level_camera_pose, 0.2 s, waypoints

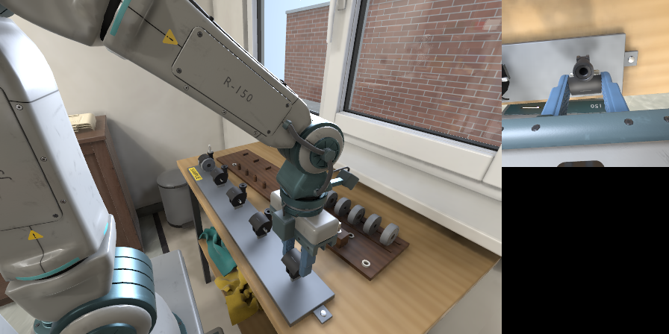R 73 340 285, 0 100 0, 48 0 -88, 37. Camera 407, -1 47 88, 100 3 0
R518585321500600500548500412037

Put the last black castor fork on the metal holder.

R518586321499600500548500413050
